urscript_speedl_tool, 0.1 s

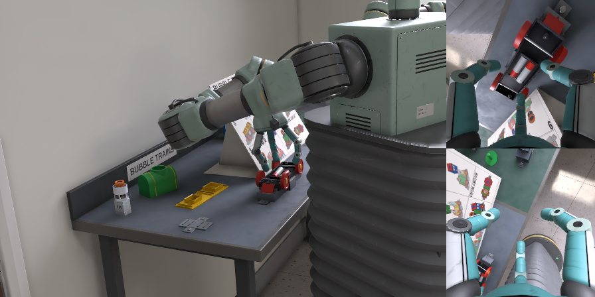R 372 367 1746, -18 89 43, 77 40 -50, 74, tips 0 -45 147, 39 22 147, -39 22 146. L 112 493 1474, 17 98 -9, -82 9 -57, 75, tips 0 45 147, 38 -22 147, -42 -24 147. Base. Camera 566, -2 29 96, 100 7 0

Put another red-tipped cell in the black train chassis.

speedl(in_tool([0.000, 0.000, 0.000, 0.00, 0.00, 0.00]), a=5) # right
rq_move(122) # right
set_thumb([0.000, 0.000, 0.000]) # right
set_index([0.000, 0.000, 0.000]) # right
set_middle([0.000, 0.000, 0.000]) # right
speedl(in_tool([-0.004, 0.006, -0.001, -0.25, -0.32, -0.01]), a=5) # left
rq_move(123) # left
set_thumb([0.000, 0.000, 0.000]) # left
set_index([0.000, 0.000, 0.000]) # left
set_middle([0.010, 0.003, 0.000]) # left
set_base([0.000, 0.000, 0.00])
